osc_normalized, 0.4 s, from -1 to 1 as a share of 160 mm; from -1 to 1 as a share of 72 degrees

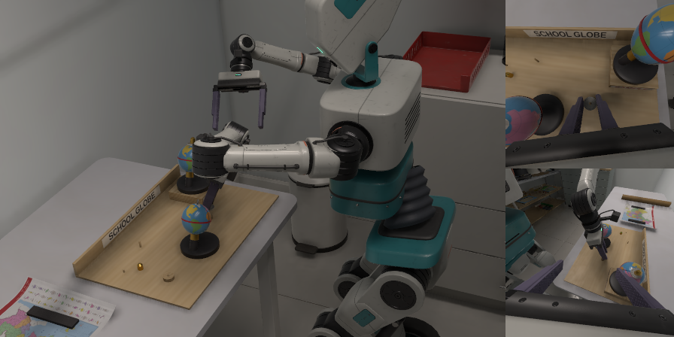R 463 -50 975, -20 73 -65, 98 21 -7, 128. L 491 142 809, 40 8 -91, 17 -99 -1, 30. Base. Camera -430 1705 2018, 38 -77 -52, -92 -39 -8

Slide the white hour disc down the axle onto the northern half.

[0.000, 0.000, 0.000, 0.000, 0.000, 0.000, -1.00, -0.110, 0.276, 0.569, 0.171, -0.015, -0.004, 0.68, 0.000, 0.000, 0.000]
